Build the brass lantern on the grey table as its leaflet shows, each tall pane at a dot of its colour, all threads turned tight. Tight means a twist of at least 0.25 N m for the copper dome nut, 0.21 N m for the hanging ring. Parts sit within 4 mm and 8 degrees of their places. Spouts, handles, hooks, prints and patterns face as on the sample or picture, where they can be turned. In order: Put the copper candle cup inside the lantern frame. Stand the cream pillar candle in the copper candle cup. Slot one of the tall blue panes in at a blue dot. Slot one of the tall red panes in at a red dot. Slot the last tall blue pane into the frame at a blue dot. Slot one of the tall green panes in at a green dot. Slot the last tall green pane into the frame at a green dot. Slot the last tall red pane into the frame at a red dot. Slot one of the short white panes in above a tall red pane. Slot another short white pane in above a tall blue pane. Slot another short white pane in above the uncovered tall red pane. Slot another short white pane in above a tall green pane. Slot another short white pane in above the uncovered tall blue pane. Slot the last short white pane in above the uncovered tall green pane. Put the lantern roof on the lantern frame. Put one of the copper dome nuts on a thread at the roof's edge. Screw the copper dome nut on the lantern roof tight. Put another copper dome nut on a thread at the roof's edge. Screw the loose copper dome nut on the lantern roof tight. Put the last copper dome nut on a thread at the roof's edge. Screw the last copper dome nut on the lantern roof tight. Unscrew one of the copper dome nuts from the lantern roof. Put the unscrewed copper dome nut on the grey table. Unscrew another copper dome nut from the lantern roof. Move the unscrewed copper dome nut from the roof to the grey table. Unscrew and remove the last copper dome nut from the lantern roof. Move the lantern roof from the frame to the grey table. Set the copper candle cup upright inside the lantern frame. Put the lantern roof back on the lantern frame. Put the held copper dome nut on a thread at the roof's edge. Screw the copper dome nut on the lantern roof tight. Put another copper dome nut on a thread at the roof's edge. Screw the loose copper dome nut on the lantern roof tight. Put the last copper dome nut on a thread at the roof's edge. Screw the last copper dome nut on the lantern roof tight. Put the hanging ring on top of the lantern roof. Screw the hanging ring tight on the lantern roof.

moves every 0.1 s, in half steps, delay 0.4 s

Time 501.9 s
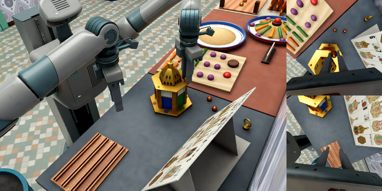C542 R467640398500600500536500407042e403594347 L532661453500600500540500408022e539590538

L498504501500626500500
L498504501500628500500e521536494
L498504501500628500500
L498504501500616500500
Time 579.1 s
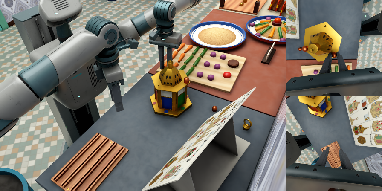C542 R467640398500600500536500407042e403594347 L512662476500600500408500539027e545609552

L496498501500368500500e484470509
L498498501500444500500
L498498501500530500489
L498500501499598498500e514522492
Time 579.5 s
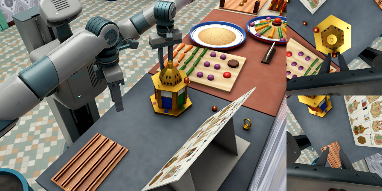C542 R467640398500600500536500407042e403594347 L512662476500600500412500452027e542603554

L498500501500628500500
L498500501500636500500
L498500501500638500500e518532489
L498500501498638501493
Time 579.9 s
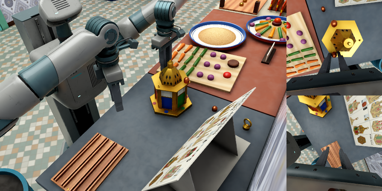C542 R467640398500600500536500407042e403594347 L512662476500600500433500426025e541601555

L498500501498632501504
L498500501500596500500
L498500501500556500500
hold
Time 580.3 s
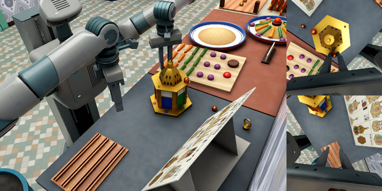C542 R467640398500600500536500407042e403594347 L512662476500600500401500490022e544606553

hold
hold
hold
hold
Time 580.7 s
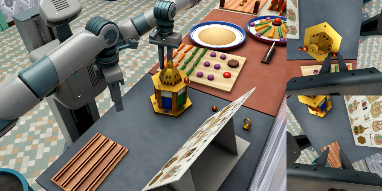C542 R467640398500600500536500407042e403594347 L512662476500600500411500546023e546610552

hold
L498498501500456500510e493486504
L498498501500410500505
L498498501500372500500
L498498501500366500500e484470509
L498498501500400500500
L498498501
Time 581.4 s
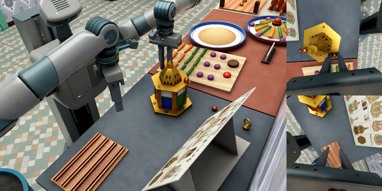C542 R467640398500600500536500407042e403594347 L512662476500600500411500546023e546610552

L498498501500478500500
hold
hold
L496498501499500498485
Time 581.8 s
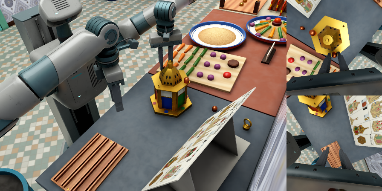C542 R467640398500600500536500407042e403594347 L512662476500600500402500479027e543605554

hold
hold
L498498501
L498498501502506499500
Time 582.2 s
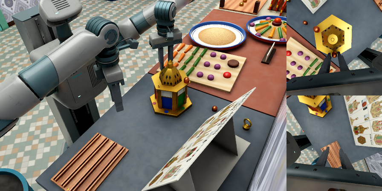C542 R467640398500600500536500407042e403594347 L512662476500600500405499469027e543605554

L498498501502532499500
L498498501500564500500
L498498501500590500500e510518491
L498498501500596500500
L498498501500574500500
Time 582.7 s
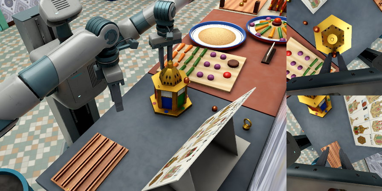C542 R467640398500600500536500407042e403594347 L512662476500600499405500470022e543605554

hold
hold
hold
hold
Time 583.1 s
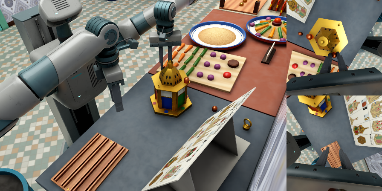C542 R467640398500600500536500407042e403594347 L512662476500600500400500508022e544607553

L498498501500506500510
L498498501500504500506
hold
hold
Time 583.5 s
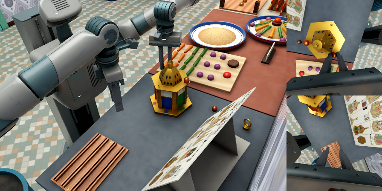C542 R467640398500600500536500407042e403594347 L512662476500600500403500524022e545608552

L498496501
L498478501
L502460499499502498512
L530444496499500498500
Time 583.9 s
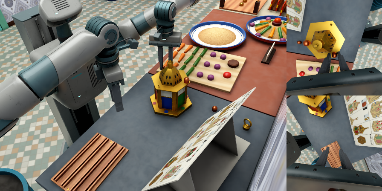C542 R467640398500600500536500407042e403594347 L512662476499600500403500526028e545608552

L564444492
L600468486500496500500e504514505
L622500482500496500500e511530503
L629526472500494500500e515532494
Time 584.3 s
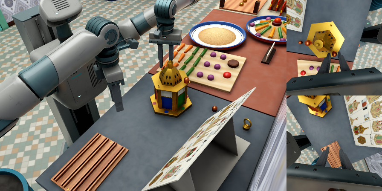C542 R467640398500600500536500407042e403594347 L512658476500600500404500527040e545608552

L628538460
L619542442501494498500
L610544425
L599542408501494496500
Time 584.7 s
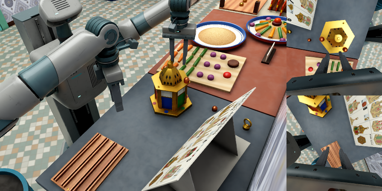C542 R467640398500600500536500407042e403594347 L531655473499600499403499525040e545610553

L588544398e519510405
L573558398499494496500e517514406
L559578407
L542602428
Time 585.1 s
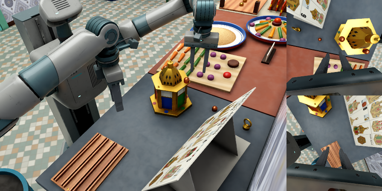C542 R467640398500600500536500407042e403594347 L550662462499600500402499522040e549614544

L528614451
L515604473
L504580486498500499500
L498548494
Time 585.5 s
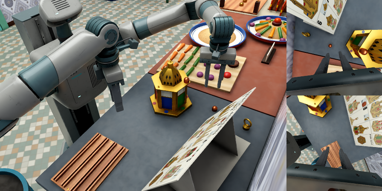C542 R467640398500600500536500407042e403594347 L560671448499600501402499519040e551616533

hold
hold
hold
hold
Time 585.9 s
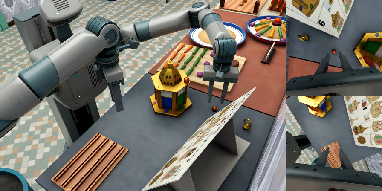C542 R467640398500600500536500407042e403594347 L563688443500600500402500519040e554625528

L501514502
L501530502
L501544502e503516497
L501546502
L498532501
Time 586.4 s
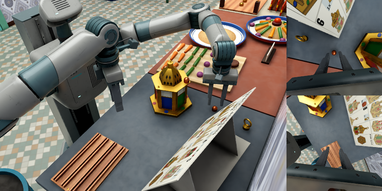C542 R467640398500600500536500407042e403594347 L563689443500600500402500519040e554625528

hold
hold
L498498501
L498498501502500499460
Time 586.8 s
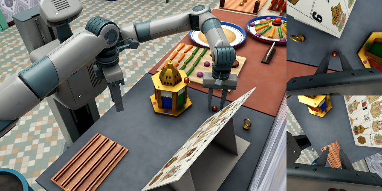C542 R467640398500600500536500407042e403594347 L564696443500600500402500519040e555628528

hold
hold
hold
hold
hold
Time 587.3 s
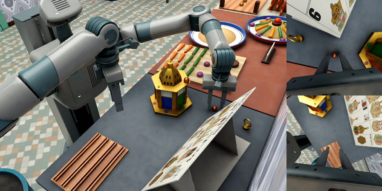C542 R467640398500600500536500407042e403594347 L564697443500600500402500519023e555628528

L498480501
L498458501
L496422499
L492392500
L486374502
L478364502
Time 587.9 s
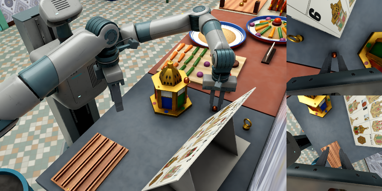C542 R467640398500600500536500407042e403594347 L564696443500600501402500519022e555627528

L468366503e480434489
L455368502500498500500e478432489
L437378503e477434492
L418390504500496500500
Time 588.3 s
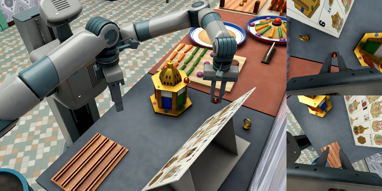C542 R467640398500600500536500407042e403594347 L563682443500600500402500519022e553622527

L398412506500496500500
L382434508500494500500
L372456509
L365470509501494502500e481460491
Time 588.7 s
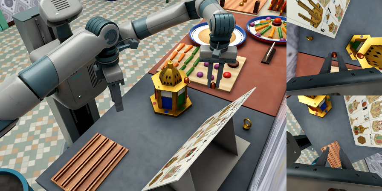C542 R467640398500600500536500407042e403594347 L557661444500600500402500518022e550611527

L363476508501494502500e480458487
L361480508501494502500e477456484
L363486508501494502500e478458479
L370494510
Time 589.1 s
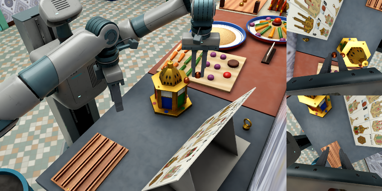C542 R467640398500600500536500407042e403594347 L536648445501600499401501516022e546601526

L396506507501496502500
L429518506
L461518503
hold
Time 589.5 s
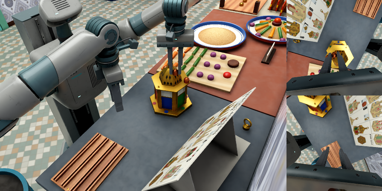C542 R467640398500600500536500407042e403594347 L517645446501600500401501513022e543595524

hold
hold
hold
hold
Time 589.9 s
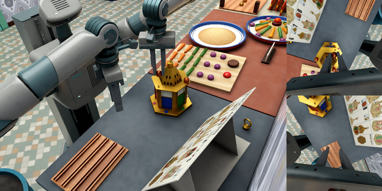C542 R467640398500600500536500407042e403594347 L503647447501600500401501511022e540592521

hold
L498500501
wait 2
L498514501
L498530501
L499550502
L499560502
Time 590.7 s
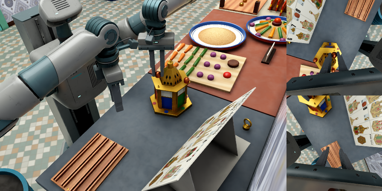C542 R467640398500600500536500407042e403594347 L502648446500600500401500511022e541592521

L499554502
L496540501
L498526501
L498520501e504506501
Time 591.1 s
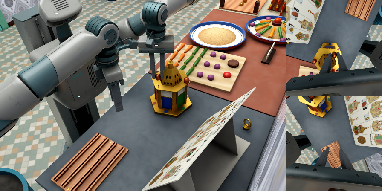C542 R467640398500600500536500407042e403594347 L502652446500600500401500511022e542594521

hold
hold
hold
hold
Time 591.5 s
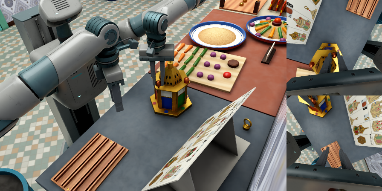C542 R467640398500600500536500407042e403594347 L502660447500600500401500511022e544598520

L499502502500500500504
L499504502
hold
L499504502500506500500
L499504502500540500500
L499504502500578500500
L499504502500610500500e519542486
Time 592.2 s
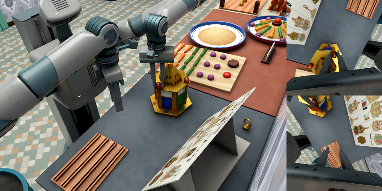C542 R467640398500600500536500407042e403594347 L502661446500600500401500511022e544598520

L499504502498624501500
L499504502498628501500
L499504502500628500500e520546482
L499504502500628500500
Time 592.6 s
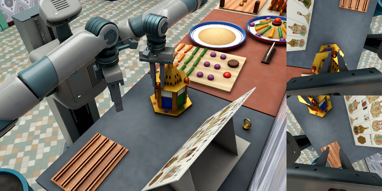C542 R467640398500600500536500407042e403594347 L502661446500600500406500535022e545600520

L499504502500614500500
L499504502500546500500e506518492
L499504502500464500510
L499504502500400500505
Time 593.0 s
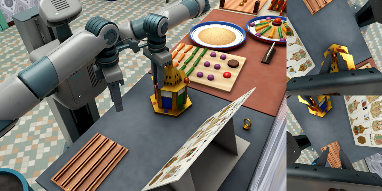C542 R467640398500600500536500407042e403594347 L502661446500600499452500588022e548607517

L498502501500372500500e484460517
L498498501500366500500
L498498501500364500500
L498498501500364500500e480456516
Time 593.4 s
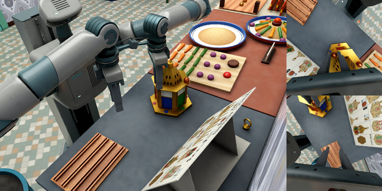C542 R467640398500600500536500407042e403594347 L502662447500600500462500592027e549609516

L498498501500378500500
L498498501499452498500
L498498501499540498489
L498498501500608500500e519538486
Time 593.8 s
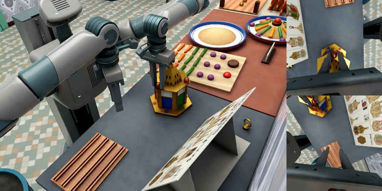C542 R467640398500600500536500407042e403594347 L502662447500600500413500549027e546603519

L498500501500638500500
L498500501500646500500
L498500501500648500493e521550479
L499498502500646500504
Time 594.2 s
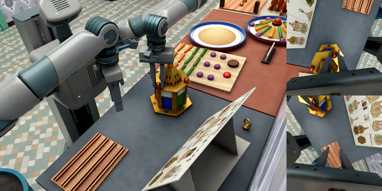C542 R467640398500600500536500407042e403594347 L502662447500600500408500538022e545601519

L499498502500632500500
L499498502500554500500
L498498501500464500510e498490507
L498498501500392500505
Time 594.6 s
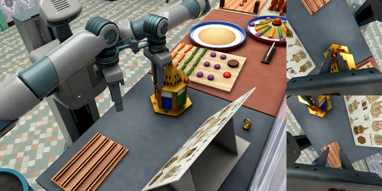C542 R467640398500600500536500407042e403594347 L502662447500600500456500590022e548607517

L498498501500364500500
L498498501500356500500e483454521
L498500501500354500500
L498498501500352500500
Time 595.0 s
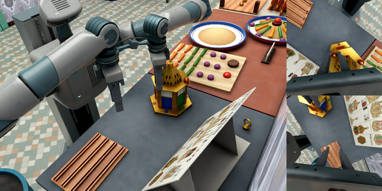C542 R467640398500600500536500407042e403594347 L502662447500600500470500595027e549609516

L499498502500368500500e480458516
L498498501500446500500
L498498501498536499488
L498498501498608499500e517538487
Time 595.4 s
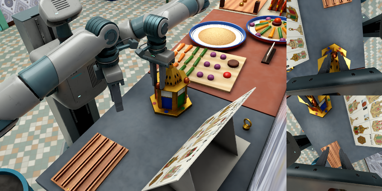C542 R467640398500600500536500407042e403594347 L502662447500600500414500552027e547603518

L498500501498638501500
L498500501500646500500
L498500501500646500500e522550481
L498500501500646500500
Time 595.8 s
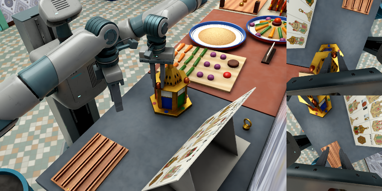C542 R467640398500600500536500407042e403594347 L502662447500600500404500529023e545599520

L498500501498632501500
L498498501500554500500e506518490
L498498501500464500510
L498498501500394500505
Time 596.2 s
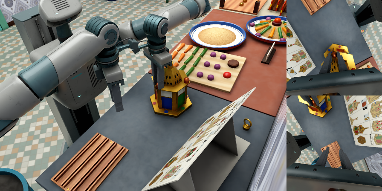C542 R467640398500600500536500407042e403594347 L502662447500600500456500590023e548607517

L499498502500364500500e485458521
L498498501500356500500
L499498502499354498500
L498498501499354498500e478452519
